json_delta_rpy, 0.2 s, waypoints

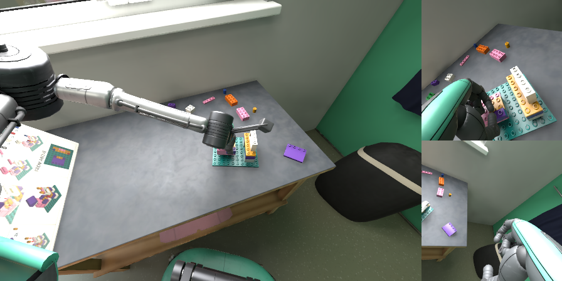R 380 -298 355, 1 0 -100, 100 0 1, 28, tips 16 17 107, 16 76 108, 7 43 74, -10 40 66, -22 40 59. L 493 39 61, -2 -15 -99, -97 -22 5, 0, tips 17 -37 106, 19 -54 108, 6 -43 74, -10 -40 66, -21 -39 60. Base. Head 12 40. Camera 176 18 506, 59 16 -79, 20 -98 -5

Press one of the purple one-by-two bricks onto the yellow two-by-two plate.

{"right": {"position": {"x": 0.2, "y": 0.0, "z": 0.1}, "thumb": {"thumb_x": -0.7, "thumb_y": -0.5, "thumb_z": 0.0}, "index": {"index_x": 0.0, "index_y": -0.4, "index_z": 0.0}, "middle": {"middle_x": 0.0, "middle_y": -0.3, "middle_z": -0.6}, "ring": {"ring_x": 0.0, "ring_y": 0.0, "ring_z": -0.2}, "little": {"little_x": 0.1, "little_y": 0.0, "little_z": 0.0}}, "left": {"position": {"x": 0.0, "y": 0.0, "z": -0.2}, "thumb": {"thumb_x": 0.0, "thumb_y": -3.0, "thumb_z": 0.0}, "index": {"index_x": 0.0, "index_y": 3.7, "index_z": -1.0}, "middle": {"middle_x": -0.2, "middle_y": -0.3, "middle_z": -0.4}, "ring": {"ring_x": 0.0, "ring_y": 0.1, "ring_z": -0.1}, "little": {"little_x": 0.2, "little_y": 0.0, "little_z": 0.2}}}
